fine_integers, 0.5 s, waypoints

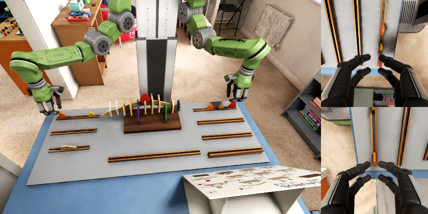R 403 -537 83, 0 0 -100, 100 0 0, 17, tips 18 -17 147, 18 17 147, -18 16 147, -18 -17 147. L 431 337 126, 1 -1 -100, -100 -1 -1, 18, tips 18 17 147, 18 -17 147, -18 -16 147, -18 17 146. Base. Camera 987 -115 698, -67 10 -74, 11 99 4
40349,-53701,8264,22191,22205,33,1744,1822,-1659,14654,1842,1685,14654,-1842,1645,14674,-1842,-1702,14652,43067,33694,12582,22278,-22149,154,1792,1800,1708,14661,1842,-1685,14677,-1842,-1642,14685,-1842,1671,14649,0,0,0

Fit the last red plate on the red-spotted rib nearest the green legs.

40350,-53683,8273,22192,22204,21,1776,1820,-1668,14653,1842,1718,14664,-1842,1656,14619,-1842,-1714,14649,40531,39380,9335,22174,-22233,-8,1777,1799,1717,14660,1842,-1696,14672,-1842,-1674,14695,-1842,1647,14678,7,8,2
